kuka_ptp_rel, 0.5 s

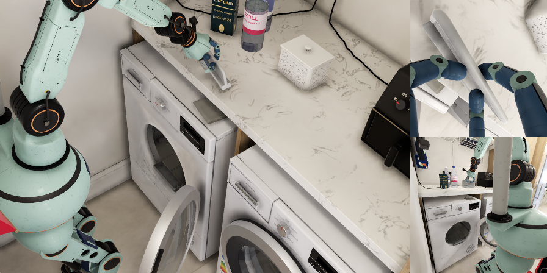R joints 3 13 114 -29 6 93, 580 -41 1068, 64 -8 -76, 26 -91 32, 19, tips 0 -23 133, 5 3 146, -22 9 133. Torso joints 290. Camera -324 -1102 2201, 43 52 -74, 80 -60 4

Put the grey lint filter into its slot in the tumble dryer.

PTP_REL {A1 -0.22, A2 -0.27, A3 0.34, A4 -1.16, A5 0.16, A6 1.29}
GRIP(18.3)
